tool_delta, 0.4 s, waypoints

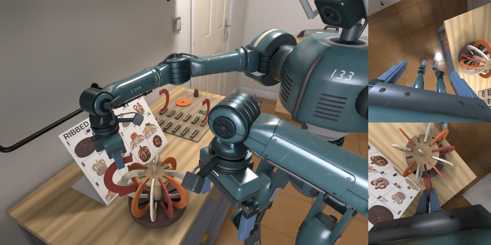R -192 474 518, 9 99 6, 49 0 -87, 6. L 72 393 298, 0 100 0, -49 0 87, 110. Base. Camera 719, 0 54 84, 100 1 0

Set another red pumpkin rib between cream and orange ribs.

R507503568499511500494 L500500500 B500500500
